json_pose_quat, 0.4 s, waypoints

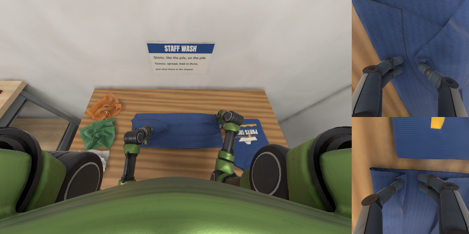R 453 -316 846, 0 0 -100, -98 -17 0, 32, tips 0 -25 146, 12 24 146, -12 24 146. L 339 189 850, 0 0 -100, 92 -39 0, 31, tips 0 25 146, 12 -23 147, -12 -24 147. Base. Head 0 63. Camera 95 0 1663, 45 0 -89, 0 -100 0
{"right": {"position": [0.453, -0.316, 0.846], "rotation": [0.000, 0.766, -0.643, -0.001], "gripper": 0.032, "thumb": [0.000, -0.025, 0.146], "index": [0.012, 0.024, 0.146], "middle": [-0.012, 0.024, 0.146]}, "left": {"position": [0.339, 0.189, 0.850], "rotation": [0.000, 0.835, 0.550, 0.002], "gripper": 0.031, "thumb": [0.000, 0.025, 0.146], "index": [0.012, -0.023, 0.147], "middle": [-0.012, -0.024, 0.147]}, "base": [0.000, 0.000, 0.000], "head": [-0.002, 1.099]}

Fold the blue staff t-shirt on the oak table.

{"right": {"position": [0.407, -0.312, 0.851], "rotation": [0.001, 0.766, -0.643, -0.001], "gripper": 0.034, "thumb": [0.000, -0.027, 0.146], "index": [0.012, 0.025, 0.146], "middle": [-0.012, 0.025, 0.146]}, "left": {"position": [0.301, 0.185, 0.853], "rotation": [0.000, 0.835, 0.550, 0.001], "gripper": 0.033, "thumb": [0.000, 0.026, 0.146], "index": [0.012, -0.025, 0.147], "middle": [-0.012, -0.025, 0.147]}}
